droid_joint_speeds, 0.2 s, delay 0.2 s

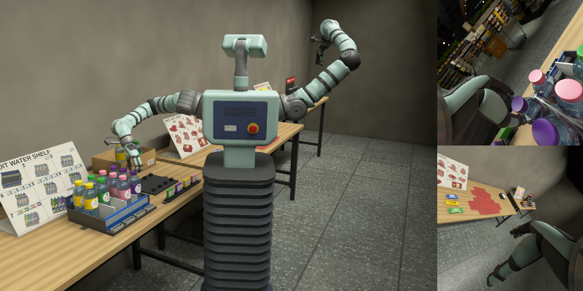R joints 7 130 22 86 152 -94 41, 381 -409 612, 0 0 -100, 100 0 0, 81, tips 13 -10 103, 18 89 104, 3 90 105. L joints 66 52 136 124 -88 -79 96, -106 470 178, -3 -3 -100, 64 76 -4, 45, tips 13 -9 105, 18 -66 105, 4 -66 106. Torso joints 375. Base. Camera -1565 -8 759, 95 6 -30, 7 -100 0

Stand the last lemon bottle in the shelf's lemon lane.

[0.02, -0.01, 0.00, 0.01, 0.00, -0.01, 0.01, 0.00, 0.000, 0.000, 0.000, 0.000, 0.000, 0.000, 0.000, 0.000, 0.000, 0.25, -0.68, -0.26, 0.26, 0.26, 0.35, -0.94, 0.45, 0.000, 0.000, 0.000, 0.000, 0.000, 0.000, 0.000, 0.000, 0.000, 0.001, 0.000, 0.000, 0.00]
